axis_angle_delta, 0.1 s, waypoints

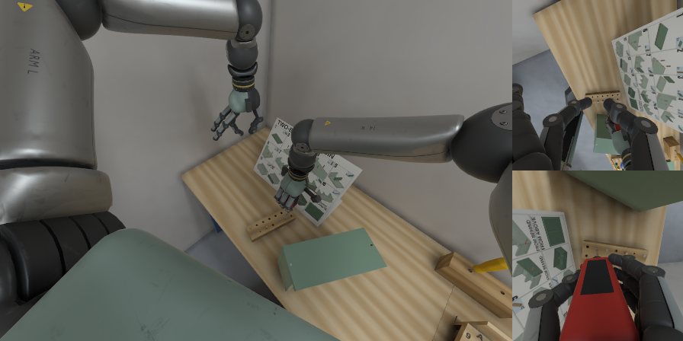R 494 73 182, -2 0 -100, -91 40 2, 35, tips 0 -26 144, 23 24 146, 0 27 146, -23 23 146. L 563 281 378, -1 0 -100, 67 -74 0, 16, tips 0 18 145, 23 -102 129, 0 -16 147, -23 -102 129. Base. Camera 126 35 774, 57 27 -77, 43 -90 0

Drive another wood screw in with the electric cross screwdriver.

right position: 0.0 0.0 -0.1; rotation: 0.93 0.37 0.01 0.5; gripper: 2.0; thumb: 0.0 3.7 -1.9; index: 0.0 -2.1 -0.7; middle: 0.0 -2.2 -0.7; ring: 0.0 -2.1 -0.8
left position: 0.0 0.0 0.0; rotation: 0.75 0.30 -0.59 0.3; gripper: 1.6; thumb: 0.0 0.0 0.1; index: 0.0 0.1 0.0; middle: 0.0 0.0 0.0; ring: 0.0 0.0 0.0
base: 0.0 0.0 0.0
